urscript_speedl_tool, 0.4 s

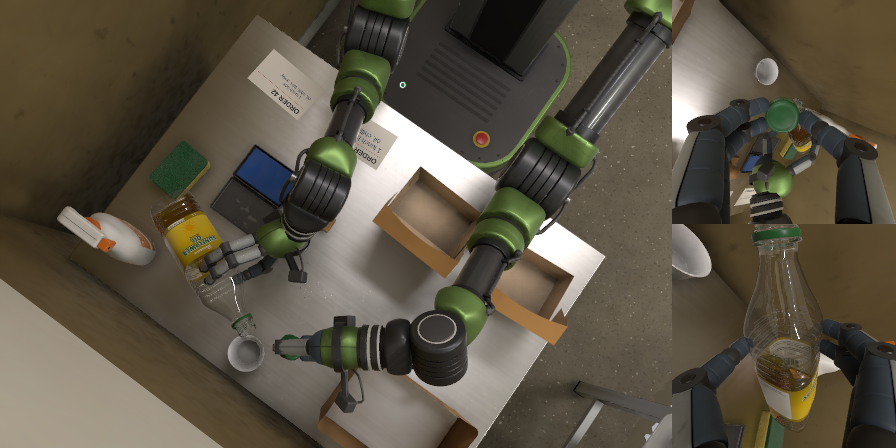R -185 1124 62, -82 28 -50, -37 -92 9, 68, tips 0 -41 144, 12 45 146, -12 43 147. L -65 1031 -51, -62 78 -4, -79 -62 5, 29, tips 0 23 146, 12 -23 146, -12 -23 146. Camera 1258, 0 99 13, 100 0 0

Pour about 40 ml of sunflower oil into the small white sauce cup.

speedl(in_tool([0.022, -0.043, 0.072, -0.20, -0.25, -0.30]), a=5) # right
rq_move(146) # right
set_thumb([0.000, 0.000, 0.000]) # right
set_index([0.000, 0.000, 0.000]) # right
set_middle([0.000, 0.000, 0.000]) # right
speedl(in_tool([0.001, -0.001, 0.000, 0.00, 0.00, 0.00]), a=5) # left
rq_move(226) # left
set_thumb([0.000, 0.000, 0.000]) # left
set_index([0.000, 0.000, 0.000]) # left
set_middle([0.000, 0.000, 0.000]) # left
